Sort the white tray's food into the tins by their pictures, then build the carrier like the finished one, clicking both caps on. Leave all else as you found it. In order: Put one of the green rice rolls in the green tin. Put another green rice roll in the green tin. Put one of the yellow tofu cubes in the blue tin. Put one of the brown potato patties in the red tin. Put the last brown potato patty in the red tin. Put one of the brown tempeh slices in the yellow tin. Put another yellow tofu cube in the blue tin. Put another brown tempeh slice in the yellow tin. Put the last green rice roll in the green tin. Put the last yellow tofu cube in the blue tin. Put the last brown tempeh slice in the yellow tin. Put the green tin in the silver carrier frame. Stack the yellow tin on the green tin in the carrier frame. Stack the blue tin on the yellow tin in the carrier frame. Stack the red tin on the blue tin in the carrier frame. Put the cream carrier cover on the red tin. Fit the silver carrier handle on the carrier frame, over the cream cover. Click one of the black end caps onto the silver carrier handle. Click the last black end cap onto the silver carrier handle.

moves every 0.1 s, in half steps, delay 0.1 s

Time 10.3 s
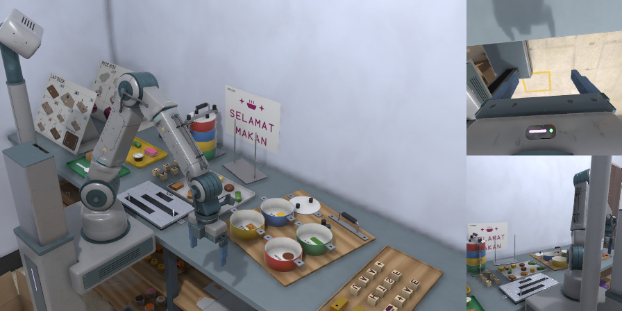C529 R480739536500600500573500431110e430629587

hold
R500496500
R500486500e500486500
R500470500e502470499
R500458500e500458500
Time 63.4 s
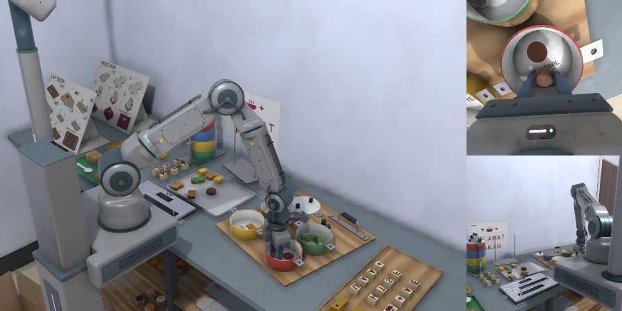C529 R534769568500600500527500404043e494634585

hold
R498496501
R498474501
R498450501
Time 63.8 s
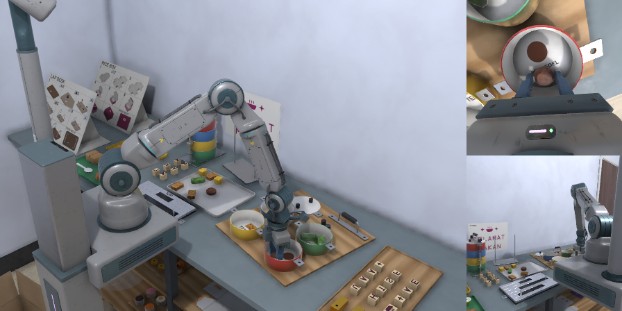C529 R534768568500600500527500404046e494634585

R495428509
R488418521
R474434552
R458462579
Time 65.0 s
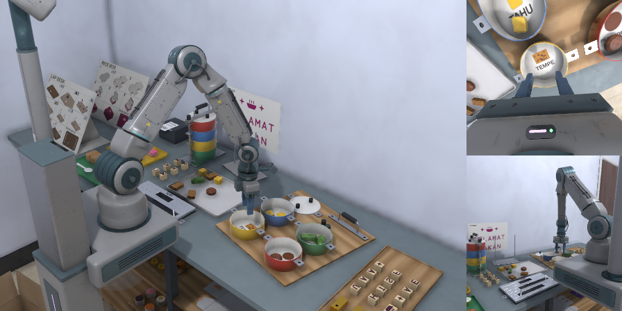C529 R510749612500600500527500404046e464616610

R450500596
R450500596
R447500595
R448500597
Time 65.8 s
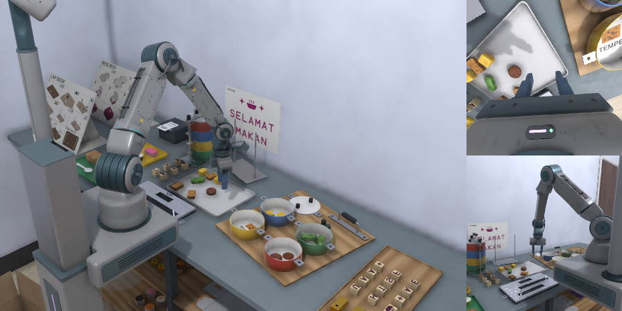C529 R488750653500600500527500404046e442620630

R455528583e467536542
R462538571e477540540
R475542547e491538533
R487540524e501530522
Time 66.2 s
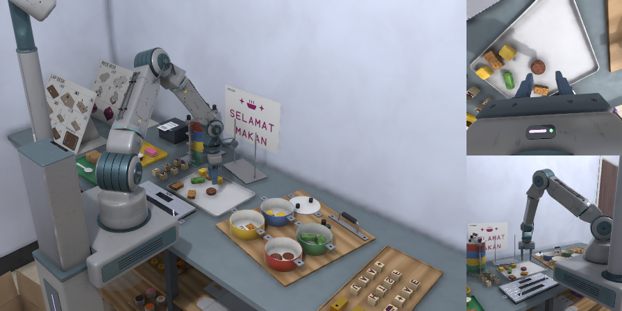C529 R479757670500600499528499404046e434628639

R495524509e505516511
Re504506503
hold
hold
hold
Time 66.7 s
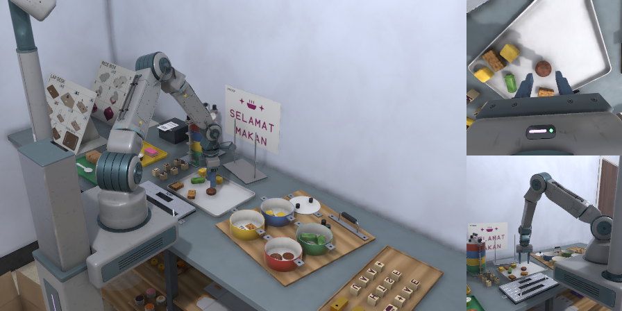C529 R478761672500600500527500404046e434632642

hold
hold
R500522500500500500506
R499544503
R501552502
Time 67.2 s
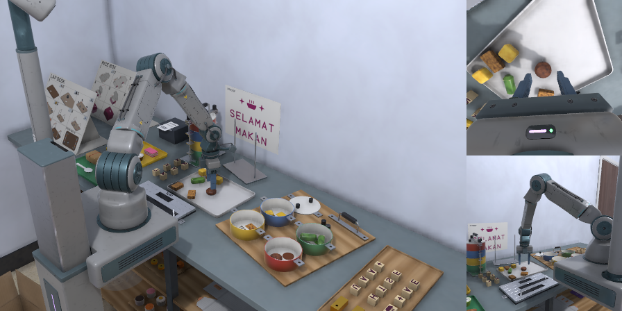C529 R478764672500600500527500404052e435633643

R500544500
R499526498
hold
hold
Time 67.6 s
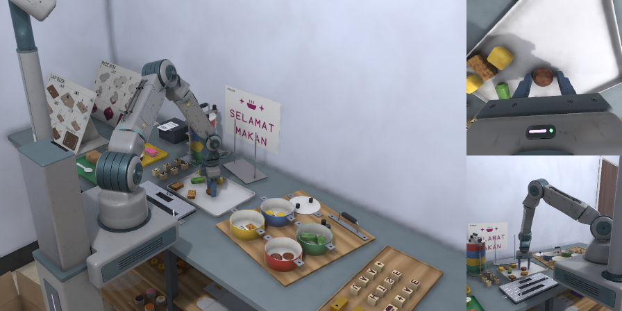C529 R478772672500600500527500404052e438639646

R500500500
R500500500500500500491
hold
hold
hold
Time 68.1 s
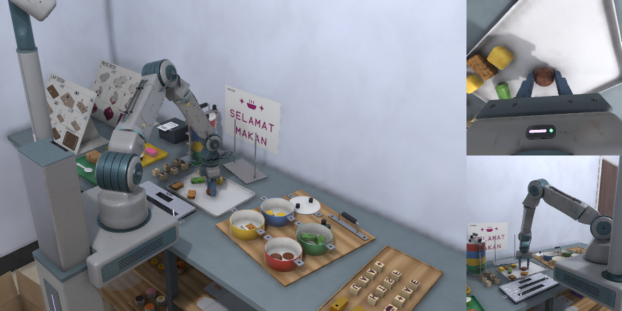C529 R478772672500600500527500404043e438639646

hold
hold
hold
R500500500500500500497
R500500500500500500497
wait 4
R500474500
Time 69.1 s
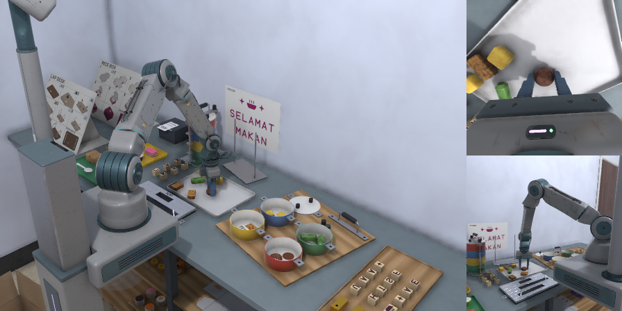C529 R478772672500600500527500404041e438639646

R502448499
R509426487
R521418468
R535426448
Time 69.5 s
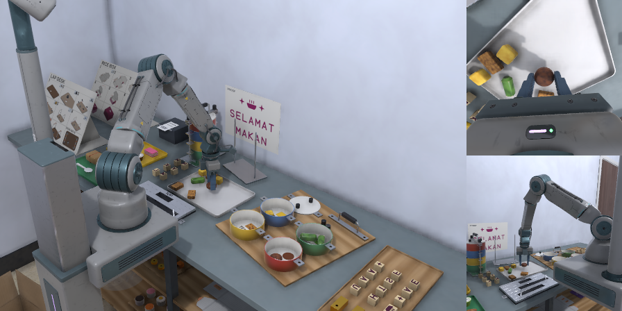C529 R479762671500600500527500404041e435632642

R548444429e521454455
R556464417e533464458
R560478410e543472460
R562488410e550480461
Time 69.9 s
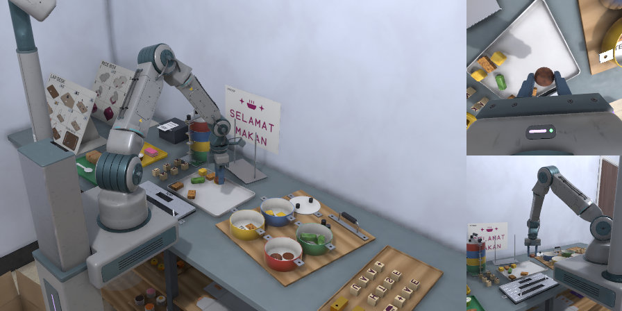C529 R490749655500600500527500404041e442620630

R562494410e553488462
R560498410e553492462
R560500410e553496462
R562500410e554498459
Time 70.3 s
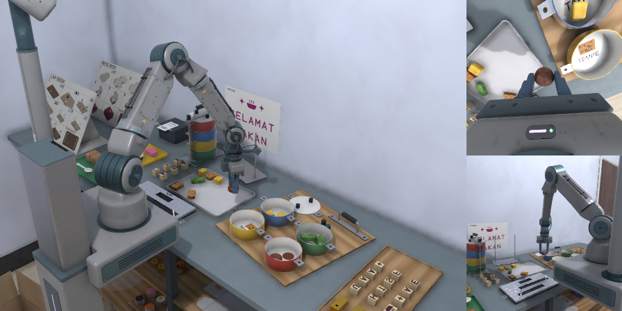C529 R501748638500600500528500404041e451618624

R562500410e554500459
R562500410e551502458
R561500408e551506458
R561500408e550508457
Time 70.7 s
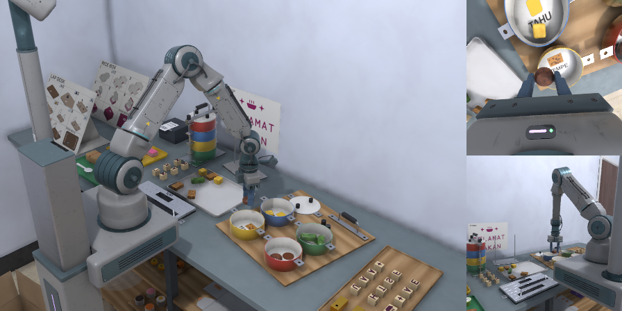C529 R516748616500600500527500404041e465618612

R562500410e550510455
R562500410e548512456
R560500410e548514456
R560502410e547518454
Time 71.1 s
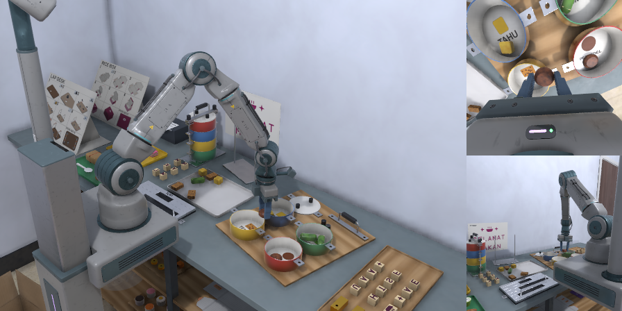C529 R528748598500600500528500404041e473620605

R560506410e547524454
R556512417
R549518426
R536526446
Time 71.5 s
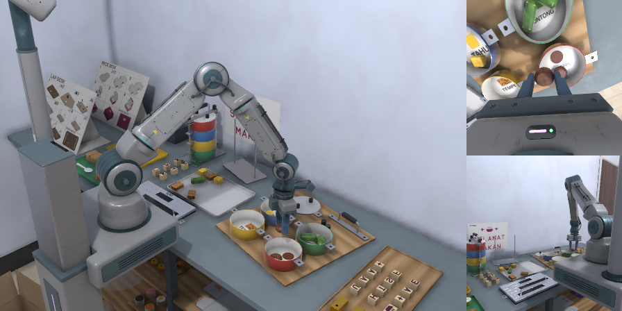C529 R540749579500600500527500404041e484625595

R522528468
R509518487
hold
hold
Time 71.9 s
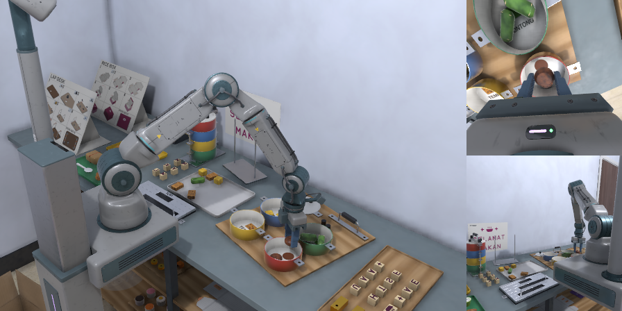C529 R546755571499600500527500404041e490630590

hold
hold
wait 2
R497516499
R495534498
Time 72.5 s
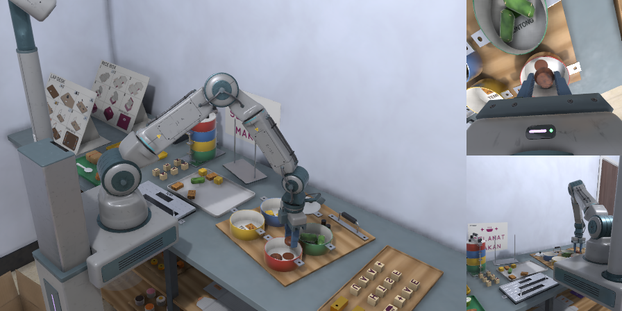C529 R546755571500600500527500404041e490630590

R496550497
R498556501
R500550500
R500536500
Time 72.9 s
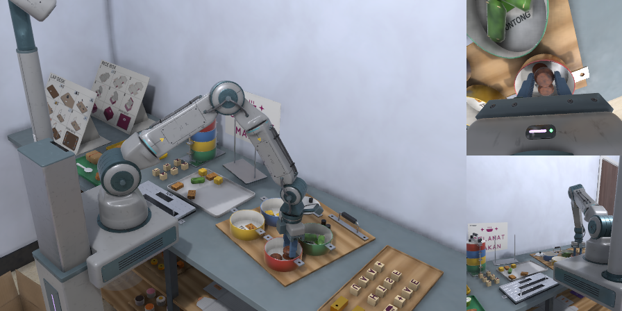C529 R545765571500600500527500404041e494636589

R498518501
hold
R500500500
hold
R500500500500498500505
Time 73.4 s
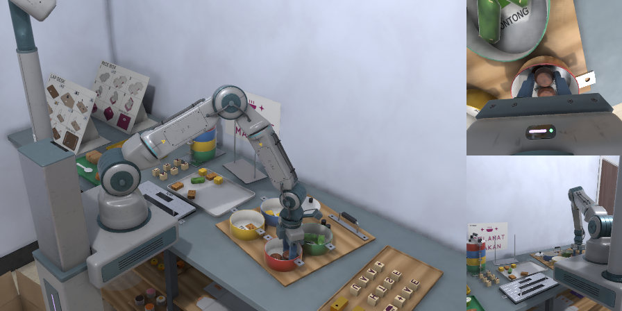C529 R545769571500600500527500404041e496639588

hold
R500498500500500500500
hold
R500496500
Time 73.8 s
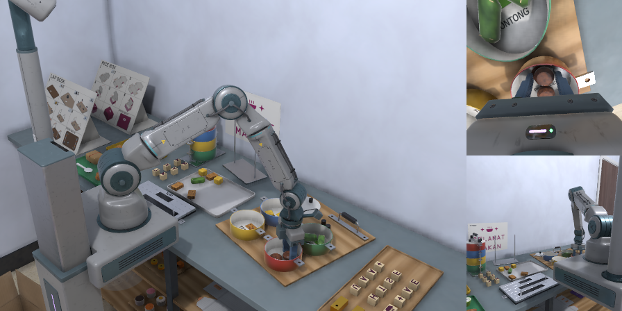C529 R545769571500600500528500404046e496639588

R500476500
R498450501
R493428508
R482420519500496500500e455444521
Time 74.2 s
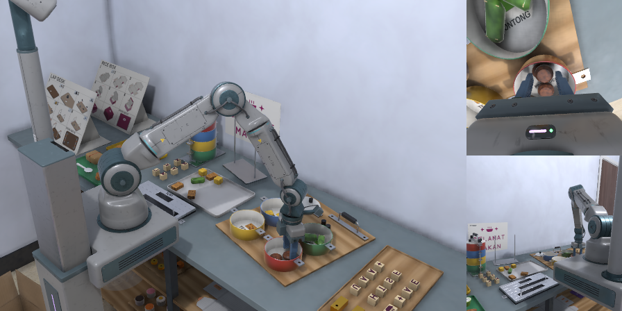C529 R545764571500600500528500404046e494635589

R460436543500490500500
R442460565500482500500
R432480576500474500500
R429490579498470501500
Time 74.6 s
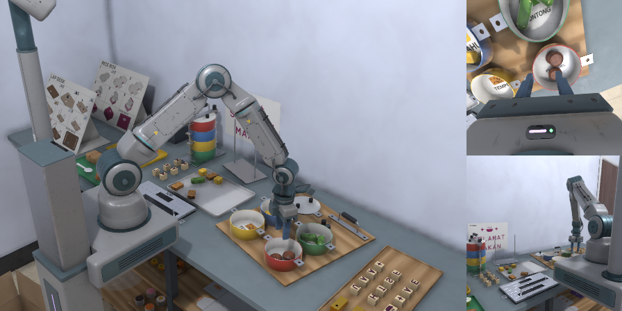C529 R537750580500600500535500406046e483623594

R427498580498468501500
R427500580501468502500
R427500580501468502500
R429500579500466500500
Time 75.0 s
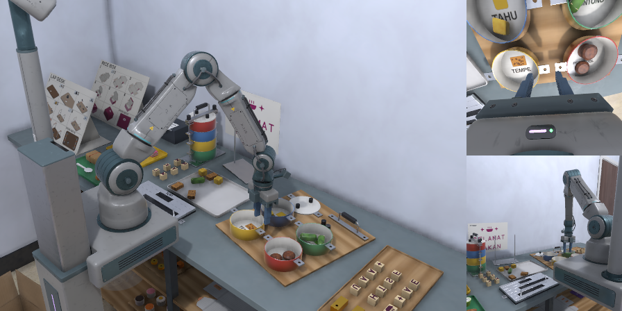C529 R522749597500600500556500417046e473617600

R428500582500466500500
R427500580500468500500e453488537
R427500580500468500500e452492538
R429500579501468502500e454494535
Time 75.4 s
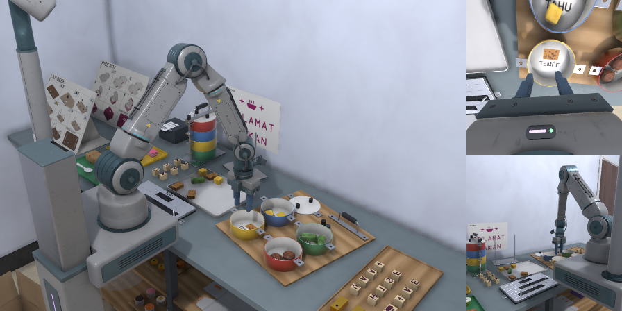C529 R506749614500600500575500434046e463613607

R429500579501468502500
R427500580500468500500
R427500580500468500500
R427500580500468500500
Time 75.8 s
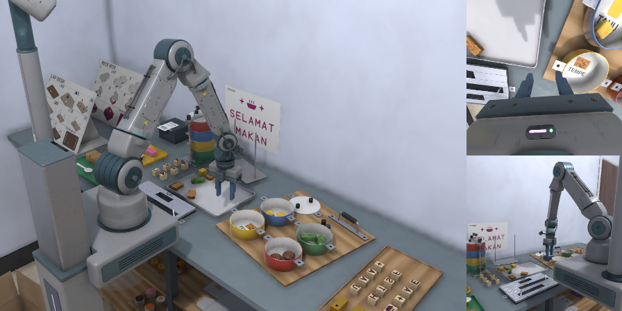C529 R490749632500600500589500454046e453612615

R429502579500468500500
R429506579500468500500
R429510579501468502500
R431516579501468502500
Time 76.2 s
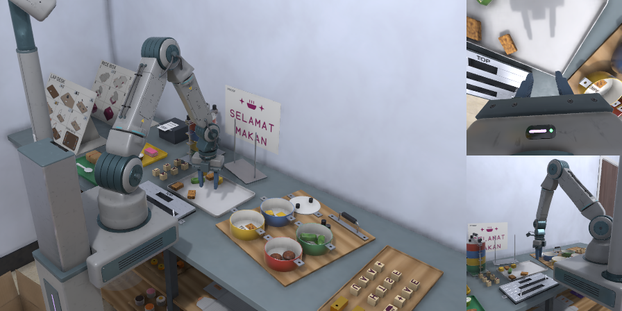C529 R475750649500600499597499477046e442613622

R437528569500474500500
R446538558500482500500
R463542539500490500500
R482538519
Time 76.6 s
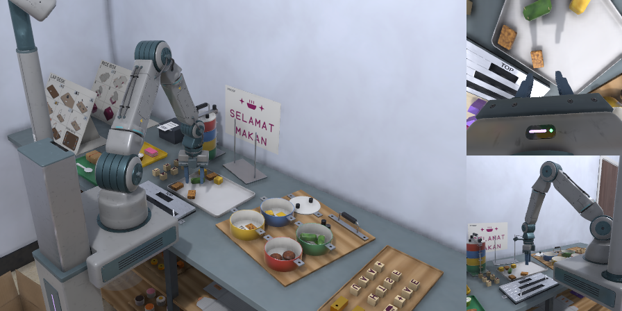C529 R461755664500600499600500496046e436619631

R494524507
R499508503503500501500
hold
hold
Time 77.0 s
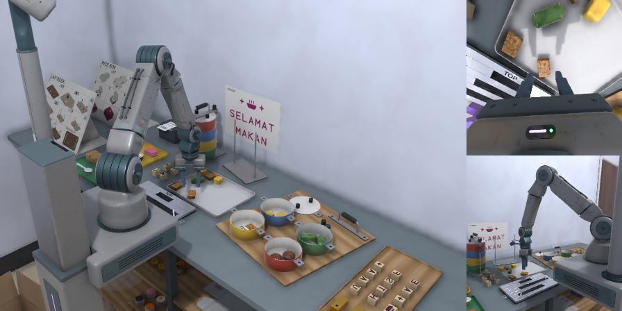C529 R458761667500600500600500497046e436623635

hold
hold
hold
R501522502500500500494
R500544504
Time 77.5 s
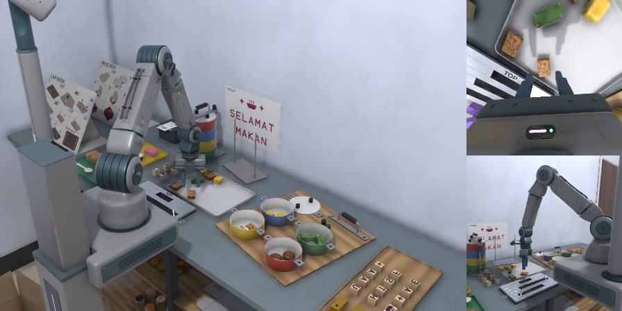C529 R459761667500600500600500497046e437624636

R500552504
R501546502
R500528500
R500510500
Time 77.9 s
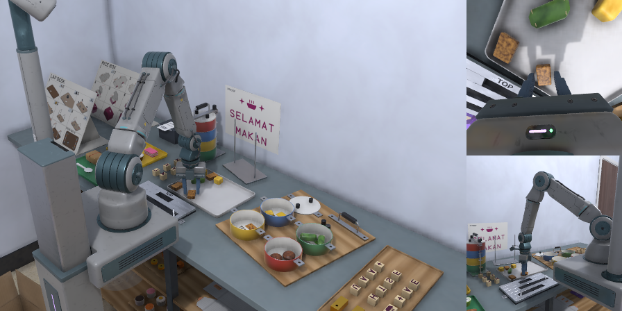C529 R459770668500600500600500498040e439630640

hold
hold
R500500500499500498492
hold
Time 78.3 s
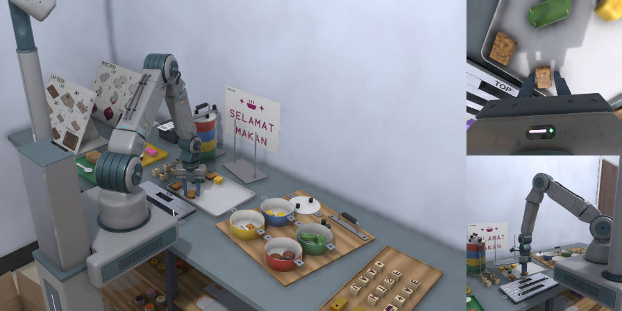C529 R459772668500600500600500498040e440632640

hold
hold
hold
hold
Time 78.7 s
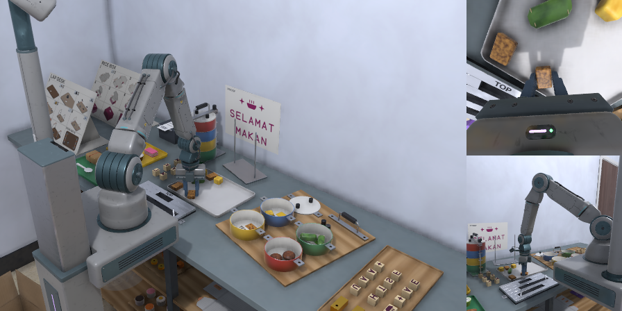C529 R459772668500600500600499498032e439632641

hold
R500500500500500500497
hold
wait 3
R500474500
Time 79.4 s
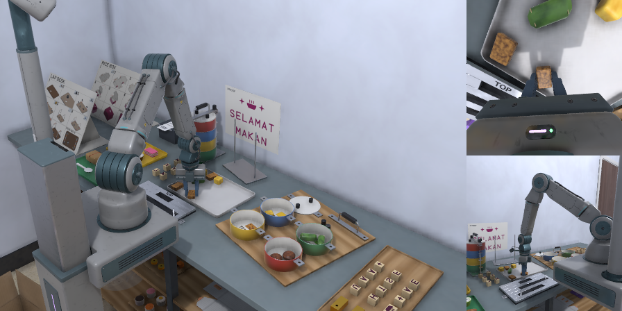C529 R459772668501600500600499498029e439632641

R501448497e483462477
R510426489e480446463
R522418476e489440452
R542426458e508444446
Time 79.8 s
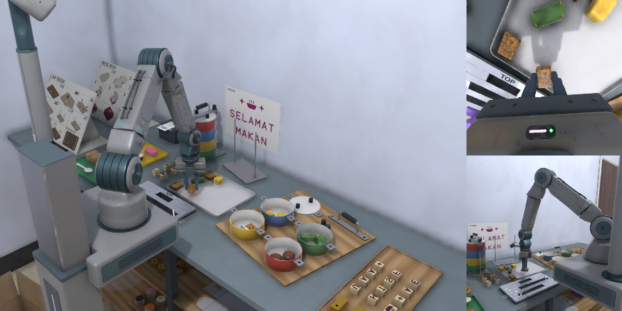C529 R459762667501600500600499498029e436624636

R558444440e527454443
R569464430e540468448
R572476427e546478452
R575486423e549486457
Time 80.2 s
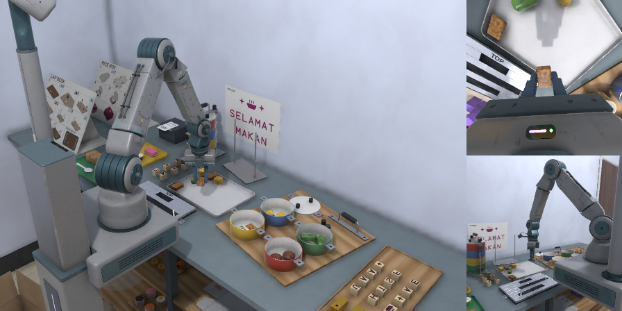C529 R471750655501600500600499497029e441614624

R576492422e551492458
R575498423e554496459
R575502423e552500460
R575504425e553504462
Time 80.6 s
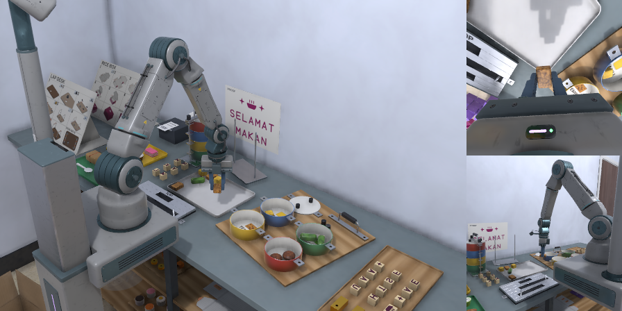C529 R487748639500600500600500498029e452612614

R575506425e553508462
R569512430
R559520437
R543526456
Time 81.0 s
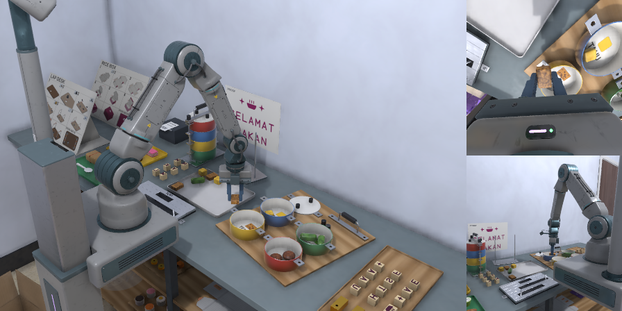C529 R503749623500600500600500498029e464613606

R527528472
R512518488
hold
hold
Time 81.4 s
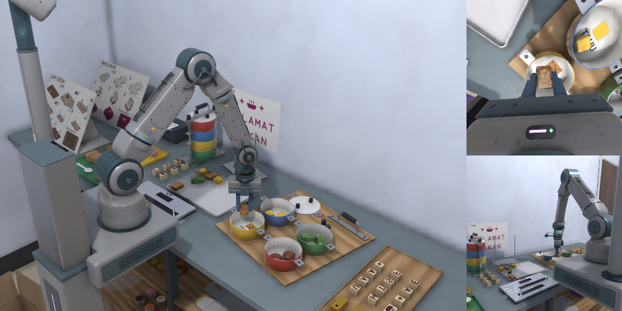C529 R509754616500600500600500498029e471617603

hold
hold
hold
hold
R501516502
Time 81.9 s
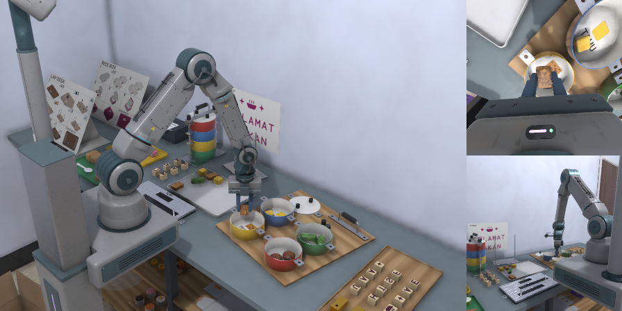C529 R509754616500600500600500498029e471617603

R501534502
R501550502
R500556500
R500550500
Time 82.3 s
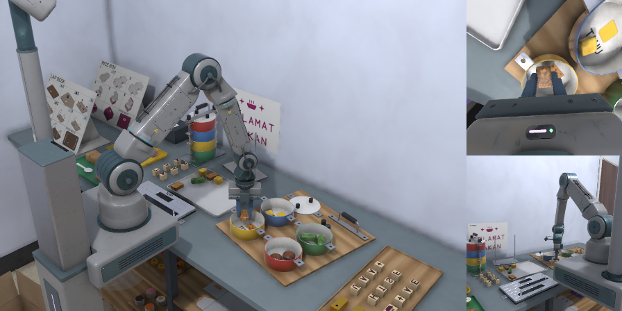C529 R509762616500600500600500498029e475622605

R500538500
R500520500
hold
hold
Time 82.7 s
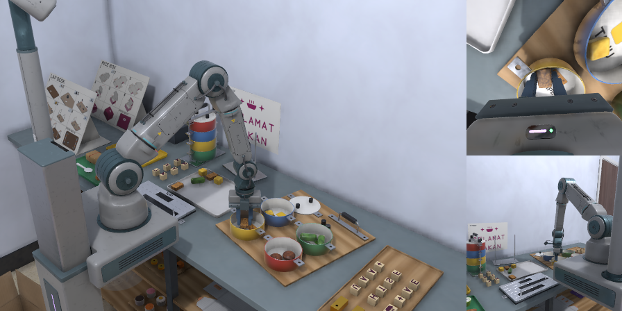C529 R509769616500600500600500498029e480628606

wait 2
R499500498501500502505
hold
R500500500
hold
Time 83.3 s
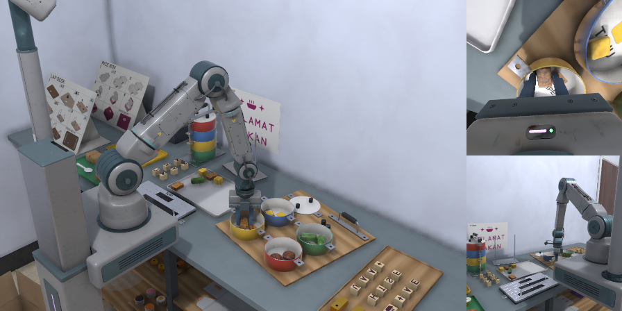C529 R509769616500600500600500497034e481628606

R500486500
R500464500
R498438505
R495420513
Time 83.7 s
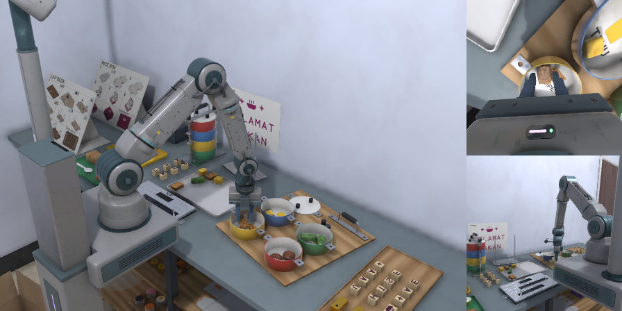C529 R509764616500600500600500498034e479625605

R487424535500506500500
R478448566500512500500e436474539
R471472593498518501500e441494558
R467486604498522501500e451506560
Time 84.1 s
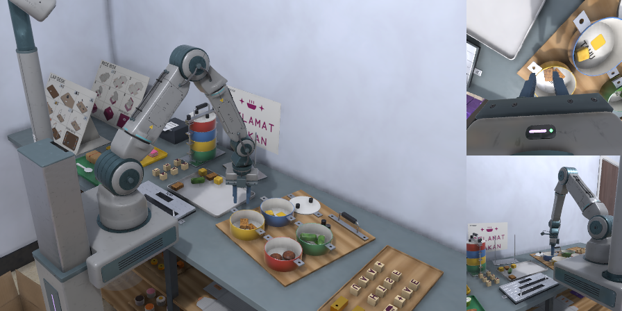C529 R506750627500600500600500491034e466616607

R468494601500522500500e457512560
R467498599500522500500
R468500601500524500500
R468500601500524500500
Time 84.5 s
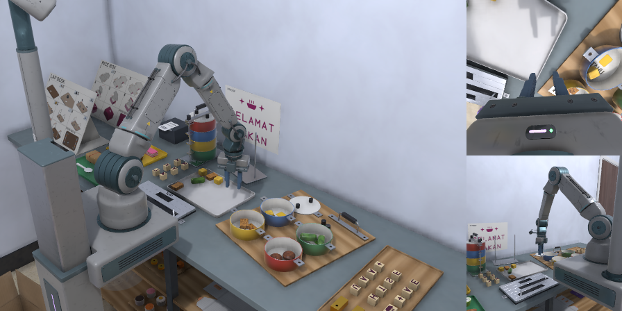C529 R499749649500600500597500475034e456618620

R468502601502522499500
R468504601502522499500
R466508602500522500500
R468514601500522500500
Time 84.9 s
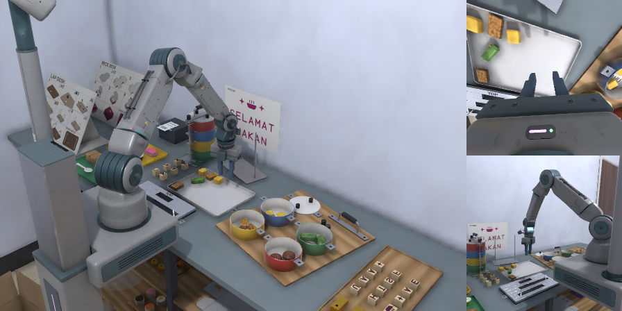C529 R492749671500600500591500458034e448624632

R471524593500520500500
R474534581503518501500
R480540560503514501500
R488542536
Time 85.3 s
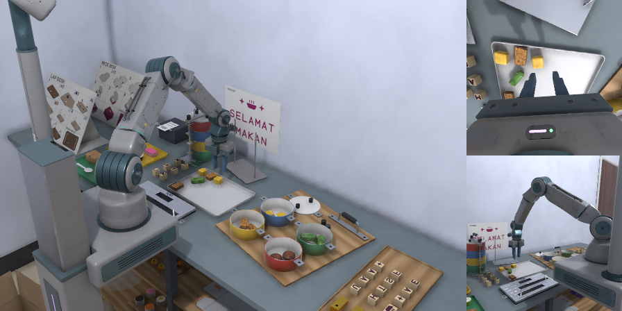C529 R486755690500600500584500445034e442635642

R495532518500502500500e493532519
R500514504
hold
R501500497502500499500
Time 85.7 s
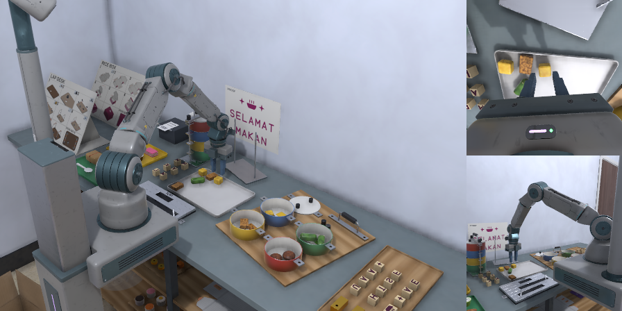C529 R485761693500600500583500444034e441642646

hold
hold
R500498500
hold
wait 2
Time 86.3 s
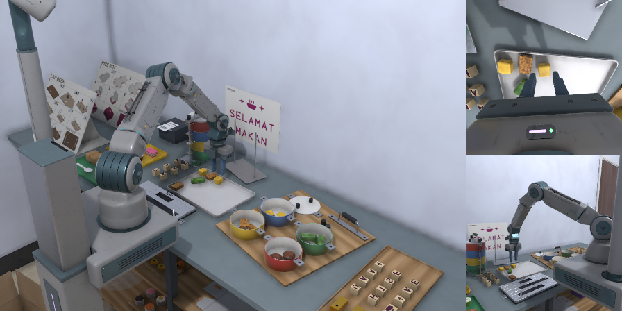C529 R485761693500600500583500444034e441642646

R501520497500500500506
R503540496
R503550496
R502542499500502500500
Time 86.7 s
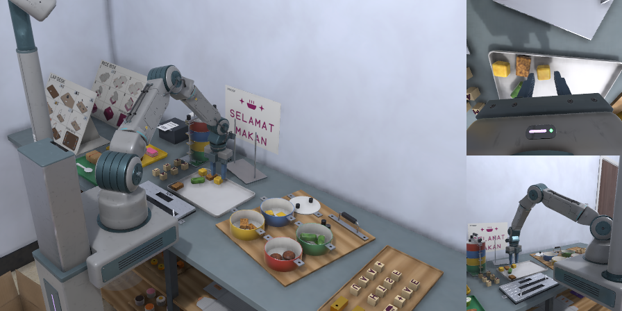C529 R485766693500600500583500444040e442644647

R499526498
hold
hold
hold
hold
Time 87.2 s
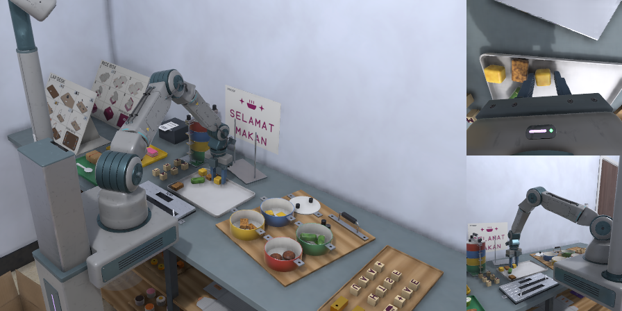C529 R485771693500600500582500443040e443648649

R500500500500500500491
hold
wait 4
R500500500500500500497
hold
